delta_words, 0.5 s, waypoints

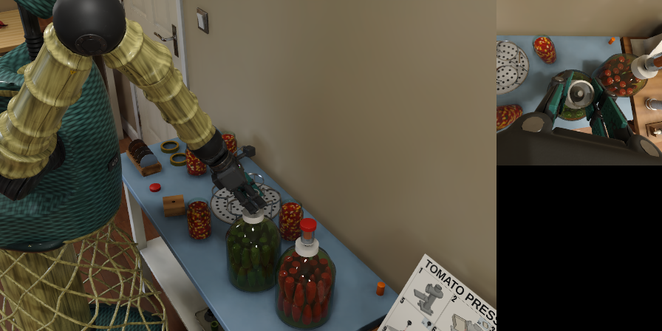R 2 873 1142, 51 85 10, 18 1 -98, 33. Camera 1911, -1 56 83, 100 2 0

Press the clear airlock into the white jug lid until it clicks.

R right 0 tipaway 0 open 24
